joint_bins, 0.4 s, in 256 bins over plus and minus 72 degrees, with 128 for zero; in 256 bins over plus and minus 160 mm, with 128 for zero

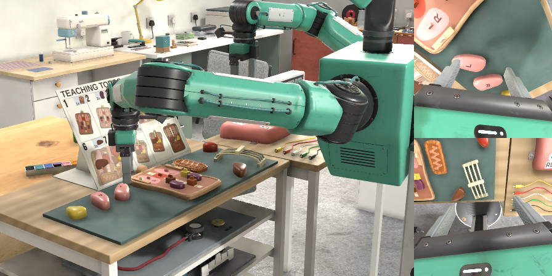R joints 111 40 -89 114 -69 97 -104, 480 -141 1036, 0 0 -100, 0 -100 0, 110. L joints 109 50 -117 99 -79 76 77, 599 302 866, -1 -1 -100, -53 85 0, 85. Torso joints 519. Camera -296 1529 1411, 46 -84 -29, -88 -47 0

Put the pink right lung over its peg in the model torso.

128 128 128 128 128 128 128 255 124 128 125 110 130 126 143 228 128
